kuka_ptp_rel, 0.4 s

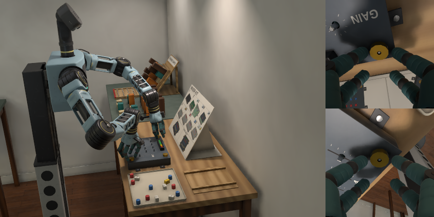R joints 28 54 -64 126 -123 81 28, 291 -144 64, -11 16 -98, -81 -58 0, 30, tips 19 -23 131, 19 23 131, -19 23 131, -19 -23 131. L joints 74 26 -103 91 64 -64 -32, 483 64 63, 18 -5 -98, 27 96 0, 29, tips 18 23 131, 19 -23 131, -19 -23 131, -19 22 131. Torso joints 831. Base. Camera 181 -1826 902, 16 93 -34, 98 -18 -4

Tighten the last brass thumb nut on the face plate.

R: PTP_REL {A1 9.07, A2 -3.28, A3 -8.64, A4 -2.17, A5 1.63, A6 8.11, A7 -45.91}
R: GRIP(30.3)
L: PTP_REL {A1 -3.62, A2 -3.92, A3 5.22, A4 -4.28, A5 -1.85, A6 -12.91, A7 48.57}
L: GRIP(29.6)
SET_torso({t1 -1.4})
